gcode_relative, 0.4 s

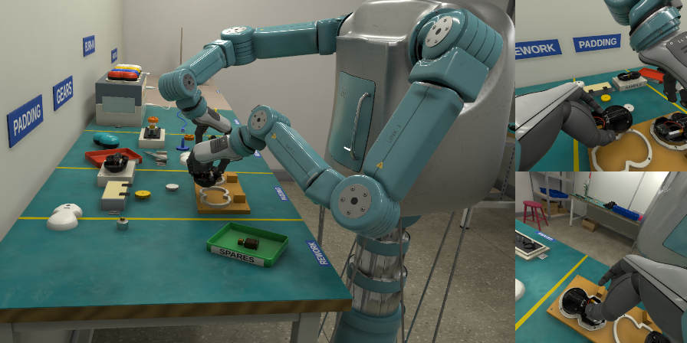R 404 -238 100, 2 -37 -93, -100 -2 -2, 27, tips 15 18 124, 15 76 125, 6 43 74. L 433 -81 88, 4 -60 -80, -100 -6 0, 22, tips 15 -22 124, 15 -74 125, 6 -45 63. Base. Camera 528 940 431, -20 -93 -31, -98 18 9

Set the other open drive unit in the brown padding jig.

T1 G91 G1 X0.0 Y0.0 Z0.0 A0.0 B0.0 C0.0 S27.1
T2 G91 G1 X-23.2 Y-22.3 Z-32.8 A0.2 B0.0 C-2.3 S7.2
